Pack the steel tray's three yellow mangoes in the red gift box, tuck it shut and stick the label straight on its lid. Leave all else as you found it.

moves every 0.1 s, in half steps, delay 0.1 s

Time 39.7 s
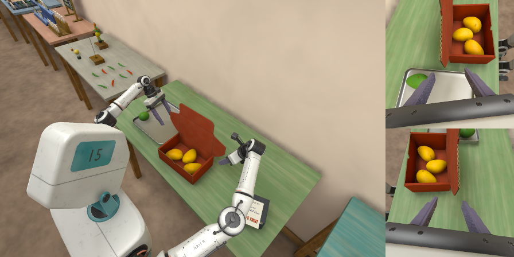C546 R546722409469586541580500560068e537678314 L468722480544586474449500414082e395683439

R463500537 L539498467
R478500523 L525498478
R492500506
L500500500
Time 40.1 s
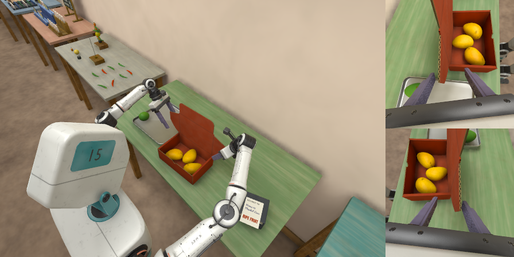C546 R539722416469586540580500560068e533677320 L474721474544586474449500414082e395684439

L500500500
R500500500500500500460 L500500500500500500460
R500500500500500500460 L500500500500500500460
R500500500500500500460 L500500500500500500460
R500500500500500500460
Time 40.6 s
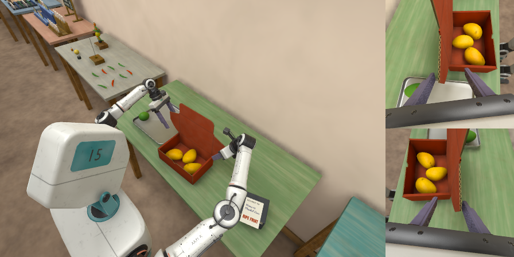C546 R539721416469586541580500560067e533677319 L474721474544586474449500414082e395684439

R500500500500500500460
R500500500500500500472 L500500500500500500460
L500500500500500500460
L500500500500500500472
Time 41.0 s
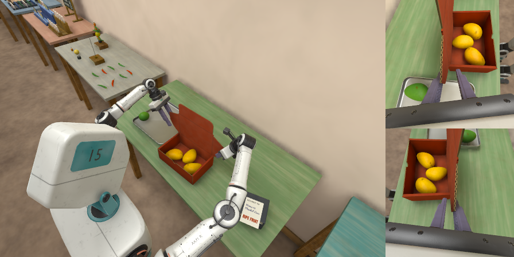C546 R540722416470586541580500560007e533677319 L474721474544586474449500414028e395684439

hold
hold
R499500498500504500500 L499500498498498501500
R493500495500520500500 L495500491498480501500e456502502
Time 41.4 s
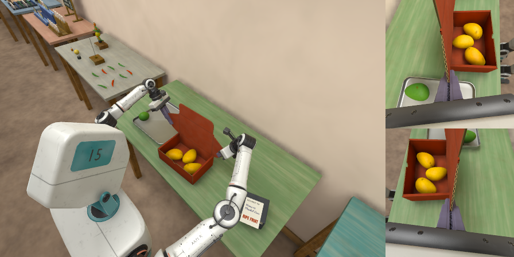C546 R540721416469586541580500560002e533677319 L474721474544586474449500414003e395684439

R485500492500538500500 L492500484500462500500e424512505
R479500490500546500500 L491500478500454500500e422512501
R478500491498546501500 L493500477498454501500
R478500491498544501500 L497500477498454501500
